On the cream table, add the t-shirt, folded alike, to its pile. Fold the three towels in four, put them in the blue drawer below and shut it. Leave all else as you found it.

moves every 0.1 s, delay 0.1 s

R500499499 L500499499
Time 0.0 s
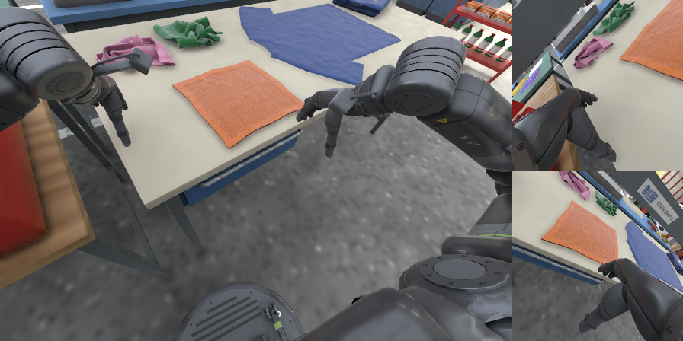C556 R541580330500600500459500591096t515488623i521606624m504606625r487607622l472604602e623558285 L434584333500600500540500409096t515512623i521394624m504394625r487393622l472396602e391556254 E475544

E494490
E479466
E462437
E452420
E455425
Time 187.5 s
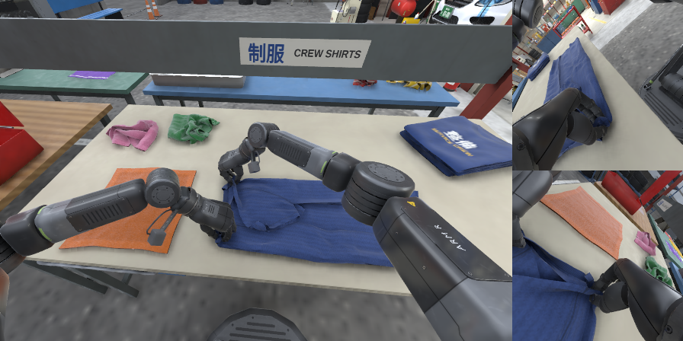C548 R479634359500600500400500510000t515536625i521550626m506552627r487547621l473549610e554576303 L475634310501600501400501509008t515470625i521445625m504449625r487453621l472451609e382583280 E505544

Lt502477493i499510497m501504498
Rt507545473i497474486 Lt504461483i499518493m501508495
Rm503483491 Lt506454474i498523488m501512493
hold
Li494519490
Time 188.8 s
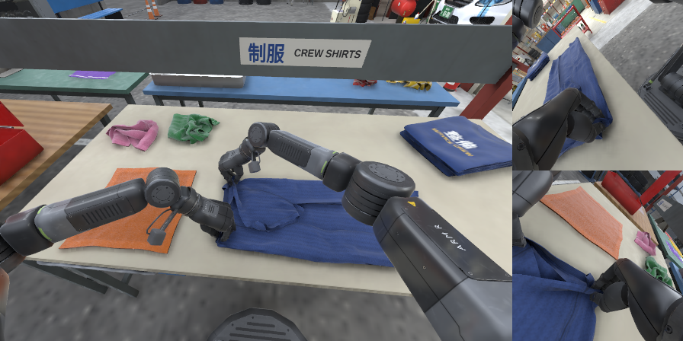C548 R479633359500600500400500510000t515538624i521551626m502549627r487547621l473549610e556574303 L475633309500600500400500509000t514464624i521449625m502449626r487453621l472451609e383582280 E505544

R511468498 L510468497i498525487
R512466497 L512467497
R513468498 L513469498m501516492
R514470498 L514471498
R516472498 L516472497
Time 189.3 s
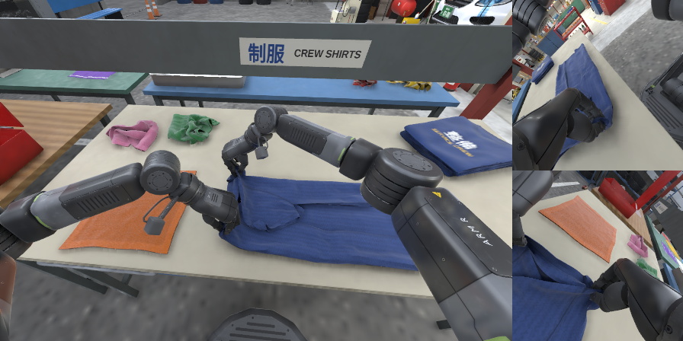C548 R485618358500600500400500510000t515538624i521551626m503549627r487547621l473549610e565567304 L480618309500600500400500509000t514464624i521449626m504449626r487453621l472451609e386579286 E505544

R517474497e517485500 L517474497t507455473
R518475497 L519475497e514491519
R520477497 L520477497
R523477497 L522478496
R525478497 L524479496
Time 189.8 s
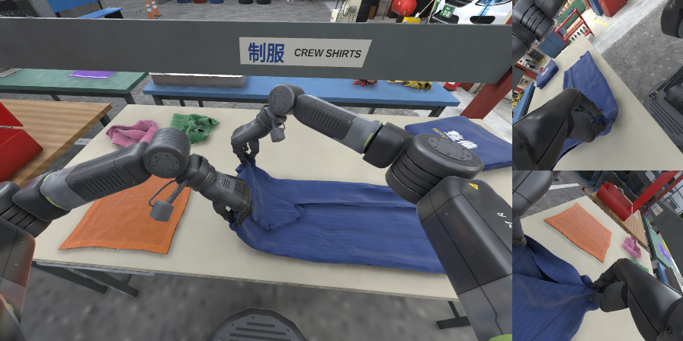C548 R494605357500600500400500510000t515538624i521551626m503549627r487547621l473549610e574560303 L489605307500600500400500509000t514464624i521449626m504449626r487453621l472451609e394575295 E505544

R527479496 L527479496
R528481496 L529480496
R530482496 L530482496
R532483496e523491492 L531483495
R530485496 L530485496
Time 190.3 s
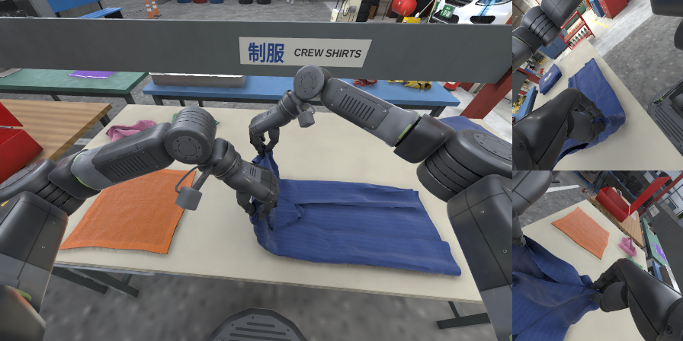C548 R508595355500600500400500510000t515538624i521551626m503549627r487547621l473549610e586556300 L503595305500600500400500509000t514464624i521449626m504449626r487453621l472451609e408572306 E505544

R525488496 L526488496
R517492497 L518493497
R509495498
L502498499
L499499499
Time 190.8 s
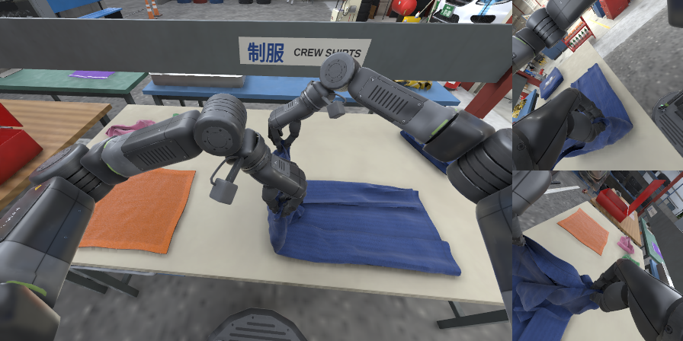C548 R517591354500600500400500510000t515538624i521551626m503549627r487547621l473549610e591555297 L512591304500600500400500509000t514464624i521449626m504449626r487453621l472451609e416570310 E505544

hold
hold
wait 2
R499499499 L499499499
hold
hold
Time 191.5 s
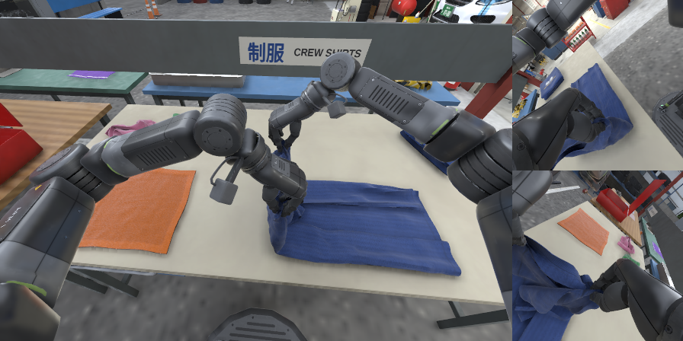C548 R517591354500600500400500510000t515538624i521551626m503549627r487547621l473549610e591555297 L512591304500600500400500509000t514464624i521449626m504449626r487453621l472451609e416570310 E505544

hold
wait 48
B500496500
B500487500
R501499499 B500475500
B499464500
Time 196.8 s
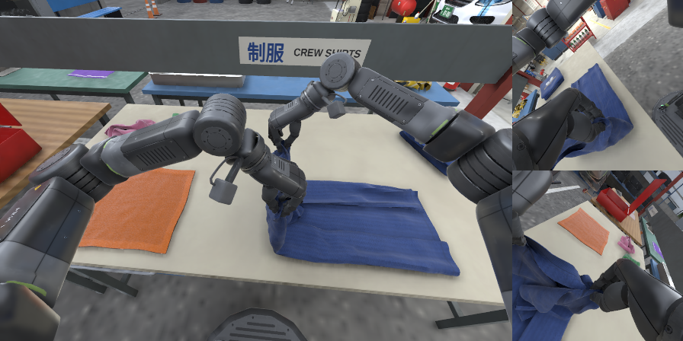C548 R518591354500600500400500510000t515538624i521551626m503549627r487547621l473549610e594555297 L513591304501600500400501509000t514464624i521449626m504449626r487453621l472451609e420570309 E505544

B499455500
B499447499
B499442499
B499438500
B499437500
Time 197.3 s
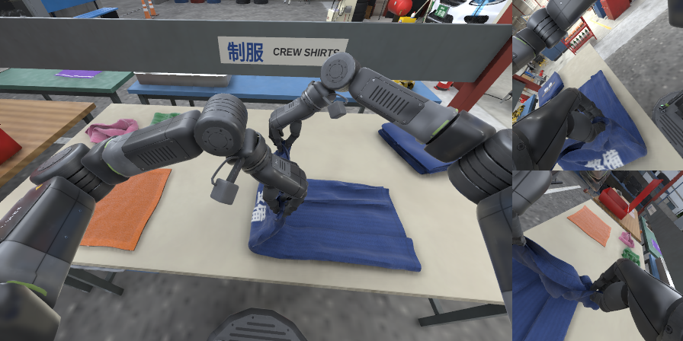C548 R517591354500600500400500510000t515538624i521551626m503549627r487547621l473549610e595555297 L513591304500600500400500509000t514464624i521449626m504449626r487453621l472451609e420570309 E505544

B499438499
B499438499
B499443500
B499450500
B499457500
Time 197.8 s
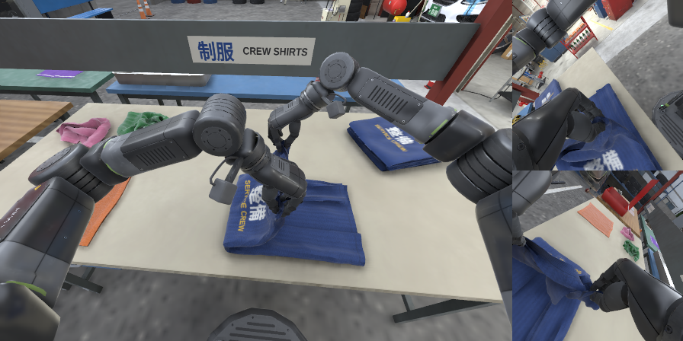C548 R517591354499600500400499510000t515538624i521551626m503549627r487547621l473549610e592555297 L512591304500600500400500509000t514464624i521449626m504449626r487453621l472451609e417570309 E505544

B499466500
B499478500
B500489499
hold
hold
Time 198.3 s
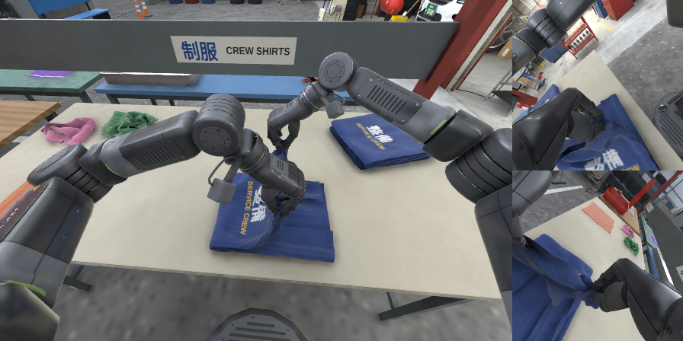C548 R516591354499600500400499510000t515538624i521551626m503549627r487547621l473549610e589555298 L511591304500600500400500509000t514464624i521449626m504449626r487453621l472451609e414570310 E505544

hold
hold
hold
hold
hold
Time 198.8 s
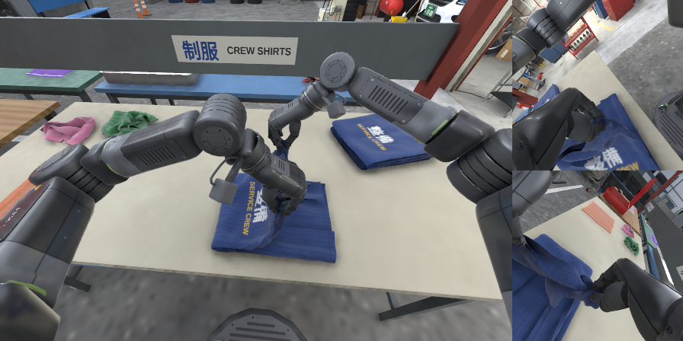C548 R517591354500600500400500510000t515538624i521551626m503549627r487547621l473549610e591555297 L512591304500600500400500509000t514464624i521449626m504449626r487453621l472451609e416570310 E505544

hold
hold
hold
hold
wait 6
R504502498500500501500 L504503498500500501500
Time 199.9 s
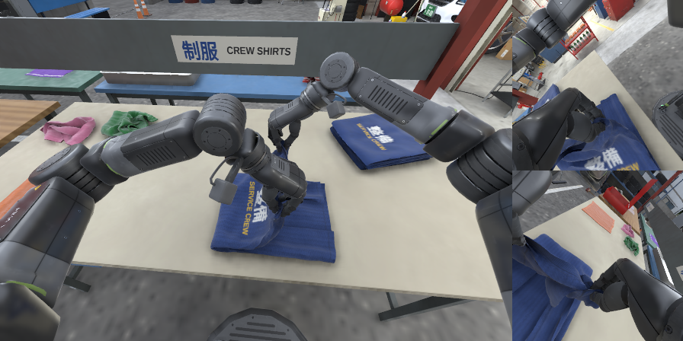C548 R517591354500600500400500510000t515538624i521551626m503549627r487547621l473549610e591555297 L512591304500600500400500509000t514464624i521449626m504449626r487453621l472451609e416570310 E505544

R509507498500500502500 L508507498500500502500
R515512498500500503500 L514512497501500504500
R518516497501500504500 L518516496501500505500
R519518497501500504500 L519518496501500506500
R518519497500500504500 L518519496501500506500
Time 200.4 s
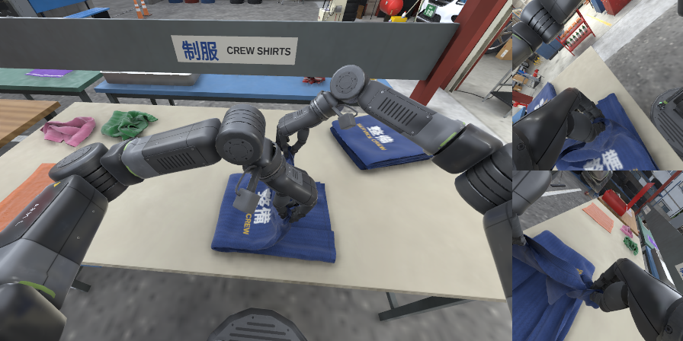C548 R524598353494600501401494510000t515538624i521551626m503549627r487547621l473549610e597561293 L519598303493600500401493509000t514464624i521449626m504449626r487453621l472451609e425571312 E505544

R517519497500500504500 L517519496501500505500
R516519497501500504500 L516519496501500505500
R516519498501499504500 L515520497501500505500
R515520498500499504500 L514520497501500506500
R515521498500500504500e509512490 L514521497500500506500
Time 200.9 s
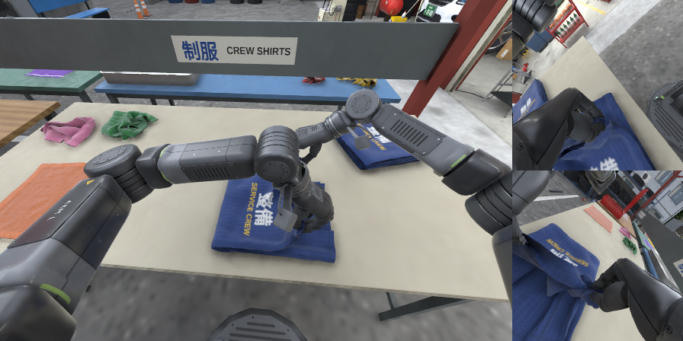C548 R532609353487599501401487509000t515538624i521551626m503549627r487547621l473549610e603569288 L527609302483598502402483509000t514464624i521449626m504449626r487453621l472451609e436573313 E505544

R514521497501500505500e508512491 L514521497501500506500
R513521497501500505500 L513521497501500506500
R512522497500500505500 L513521497501500506500
R512522498500500504500 L512522497501500506500
R511522498500500504500 L511522497501500506500
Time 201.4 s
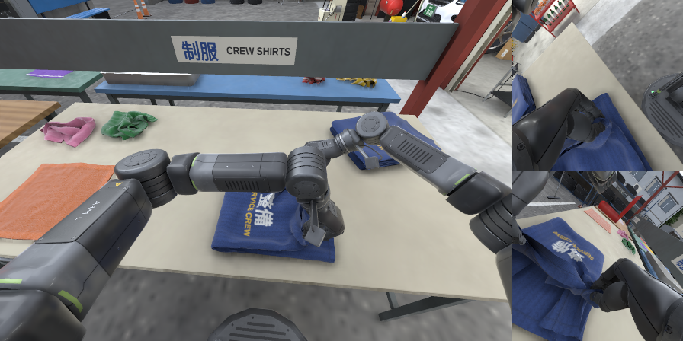C548 R539621352478598502403478509000t515538624i521551626m503549627r487547621l473549610e606576283 L534621301472596503405471509000t514464624i521449626m504449626r487453621l472451609e448576313 E505544

R508518498501500503500 L508518498501500505500
R506513499501500502500 L505513498500500504500
R502506499500500501500 L502506499
hold
L499499500
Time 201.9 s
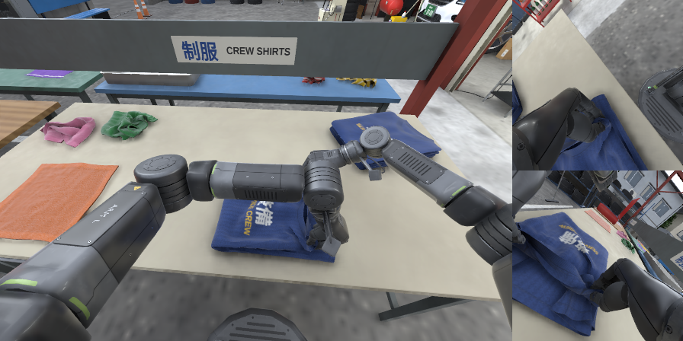C548 R542627351475597502404474508000t515538624i521551626m503549627r487547621l473549610e606580281 L536627300466594503407466509000t514464624i521449626m504449626r487453621l472451609e453578312 E505544

hold
hold
hold
hold
R498498500
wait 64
R500499499
R502499499 L502499496
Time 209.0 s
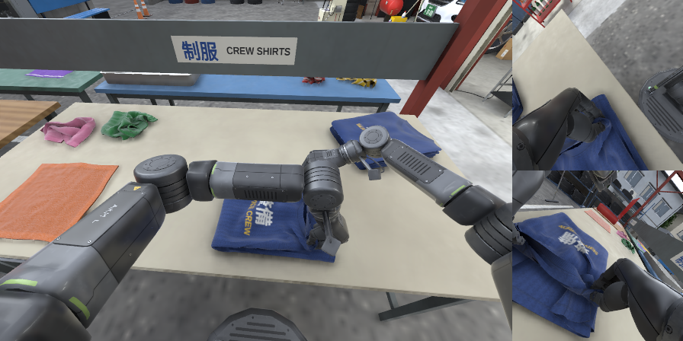C548 R541627352475597502404475508000t515538624i521551626m503549627r487547621l473549610e606580281 L537627301466594503406466509000t514464624i521449626m504449626r487453621l472451609e453578312 E505544

R504499499 L505500494
R504499499 L505500495
hold
hold
hold
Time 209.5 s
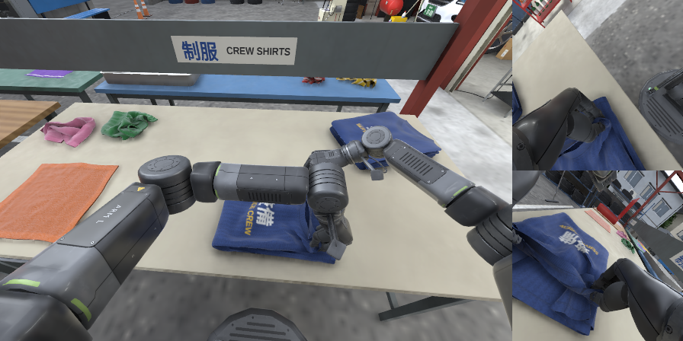C548 R543627351475597502404474508000t515538624i521551626m503549627r487547621l473549610e606580281 L538627299466594503406466509000t514464624i521449626m504449626r487453621l472451609e455578311 E505544

hold
R499499499
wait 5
R500499499500500499500t506543474 L500499499500500498500t507455474
R502499499500500497500t504530484i498485493m502496495r499509502l497508502 L501500499500500496500t505468484i499513493m501505496r499491502l498492502
R504499499500500495500t501498499i500513502m500522502r498523503l498519503 L503500498500500494500t502499498i500485501m500482500r498474503l497475503
R505500499500500494500t500470501i501532501m499538501r497538501l498534501 L505500498500500492500t501527500i500468501m500465499r499466502l500463500
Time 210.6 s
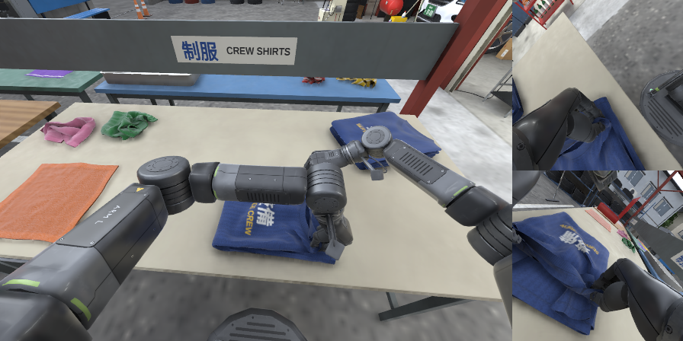C548 R544627351477597502403477508000t514539624i519553626m503551627r487551623l471553611e607579281 L539627299469595503405469509000t514463624i522448626m504447626r487448622l471447610e454579311 E505544

R507501499500500493500t501462501i503532499m501536498r501529499l500530499 L506500499499499490500t501536501i499465500r500472499l503473499
R507500498499500493500t500467500m502522497r502516498 L506500499499499490500t500535500i499473498r502485498l503483497
R507499498499500493500t500486499i501512498m502507498r502509498l502510497 L507500498499500490500t500515499i499489498m500491499r502490498l502492498
R508500498500500494500t500497499l502507498e503491501 L507500498499500491500t500503500
R509500499500500495500t500501500i500503500 L508500499500500493500i500501500m500498500
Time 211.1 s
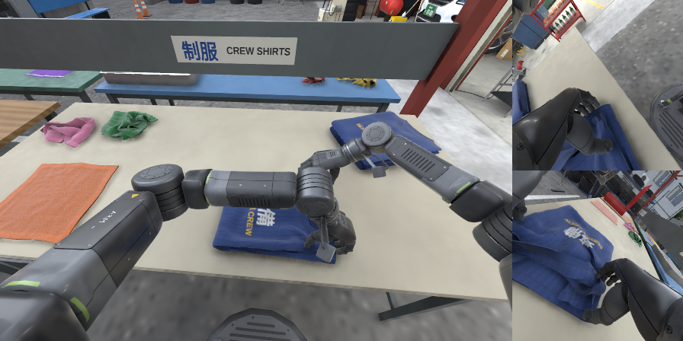C548 R548628351488599501401488509069t515504624i521586626m504589626r487585622l471585610e607577281 L543628299484599501402484509070t515497624i521410625m504413625r487415622l472412610e450583310 E505544

R510499499500500496500 L510500499500500495500
R511500498 L512500498500500497500t500499500
R513500498500500498500 L513500497500500497500e510500499
R514500498500500498500 L513500497500500497500
R514499498500500497500 L514500498500500497500
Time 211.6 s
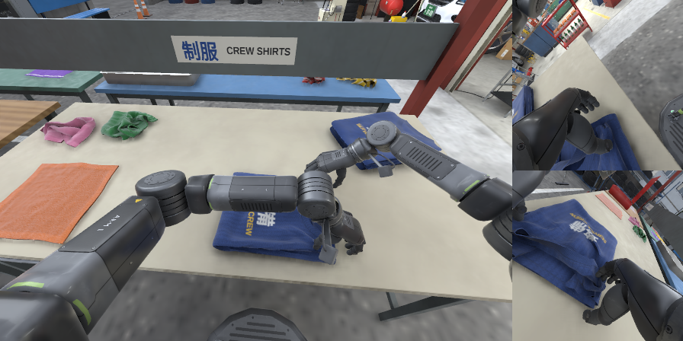C548 R554628350494600501401494509070t515505624i521589626m504589626r487590622l472591609e609574280 L549628298493600501401492509070t515496624i521411625m504411625r488411622l473411609e452586309 E505544

R513499498 L513500498500500497500
R513499498500500498500 L513500498500500497500
R512500498499500497500 L512500498500500497500e509499499
R510500498 L510499498500500497500e507495501
R507499499500500498500 L507499498e505493503
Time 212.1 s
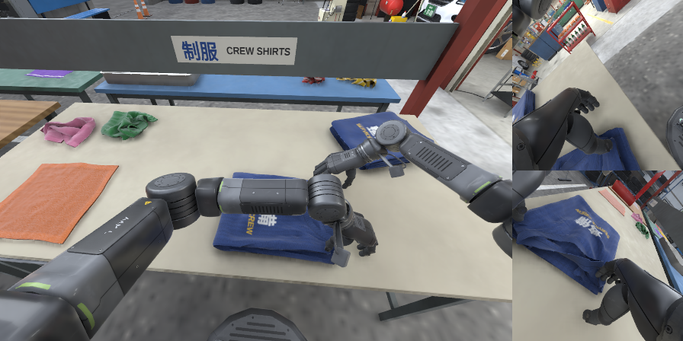C548 R562629350498600500400498509070t515505624i521589626m504590626r487590622l472591609e611573279 L557629297498600500400498509070t515496624i521411625m504411625r488411622l473411609e457586308 E505544

R505498499 L505499498500500498500e504493502
R504496499500500499500 L505496499e504494502
R504494498 L504494499
R503493498 L503493499
R503489499 L503490500
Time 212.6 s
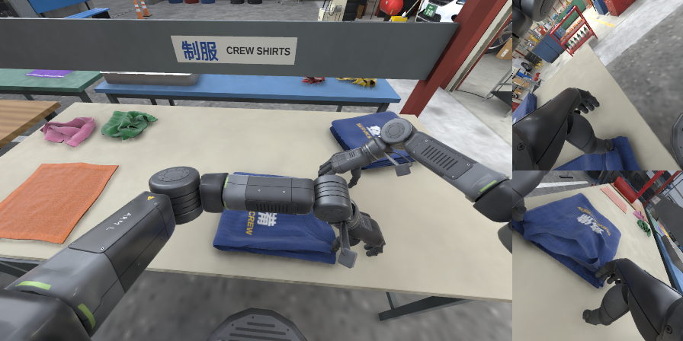C548 R565627349500600500400500509070t515505624i521589626m504590626r487590622l472591609e612572278 L560628297500600500400500509069t515496624i521411625m504411625r488411622l473411609e459583309 E505544

R503487499 L503487500e505490502
R503485499 L502486500e505485504
R502484499m500499499 L502484500e504480506
R501483499 L501483500e504483505
R501482499 L501481500e504487503
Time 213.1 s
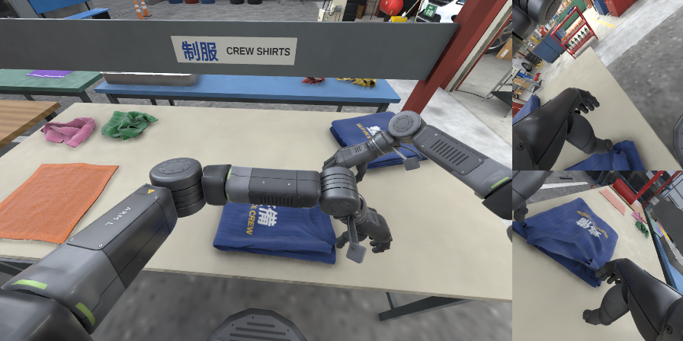C548 R567621349500600500400500509070t515505624i521589626m504590625r487590622l472591609e614569278 L562621297500600500400500509069t515496624i521411625m504411625r488411622l473411609e461576311 E505544

R501481499 L501482500e503489502
R500484499 L500484500e503488503
R499488499m499499500 L499488500e502488503
R499493499 L499493500e501492502
hold
